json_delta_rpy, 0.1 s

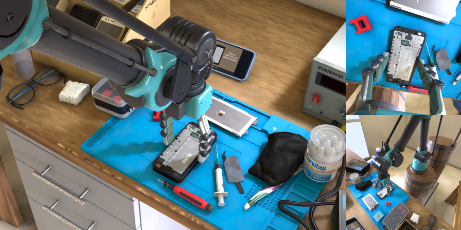R 711 -64 32, 0 0 -100, 0 -100 0, 68. Camera 81 -469 891, 57 40 -72, 56 -83 -1

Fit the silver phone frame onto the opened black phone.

{"arm": {"position": {"x": 0.1, "y": 0.3, "z": -2.3}, "grip": 0.51}}
